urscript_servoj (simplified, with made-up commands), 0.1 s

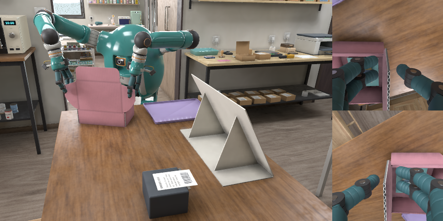R joints 139 60 -113 79 -52 65 34, 616 -152 173, 7 23 -97, -100 -1 -7, 23, tips 0 -20 145, 12 20 146, -12 20 146. L joints 119 60 -78 77 -73 81 41, 621 151 172, 6 -22 -97, 100 -2 7, 25, tips 0 21 145, 12 -21 147, -12 -21 147. Torso joints 371. Base. Camera 1697 445 545, -92 -12 -38, -13 99 2
right: servoj([2.4274, 1.0471, -1.9783, 1.3801, -0.9001, 1.1307, 0.5982])
right: rq_move(209)
right: set_thumb([0.000, -0.020, 0.145])
right: set_index([0.012, 0.020, 0.146])
right: set_middle([-0.012, 0.020, 0.146])
left: servoj([2.0735, 1.0478, -1.3693, 1.3380, -1.2758, 1.4208, 0.7201])
left: rq_move(204)
left: set_thumb([0.000, 0.021, 0.145])
left: set_index([0.012, -0.021, 0.147])
left: set_middle([-0.012, -0.021, 0.147])
set_torso([0.371])
set_base([0.000, 0.000, 0.0000])

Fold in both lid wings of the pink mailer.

right: servoj([2.4277, 1.0480, -1.9782, 1.3807, -0.9003, 1.1310, 0.5984])
right: rq_move(222)
right: set_thumb([0.000, -0.016, 0.146])
right: set_index([0.012, 0.016, 0.147])
right: set_middle([-0.012, 0.016, 0.147])
left: servoj([2.0728, 1.0483, -1.3691, 1.3390, -1.2761, 1.4200, 0.7203])
left: rq_move(220)
left: set_thumb([0.000, 0.017, 0.145])
left: set_index([0.012, -0.016, 0.147])
left: set_middle([-0.012, -0.016, 0.147])
set_base([0.000, 0.000, 0.0001])
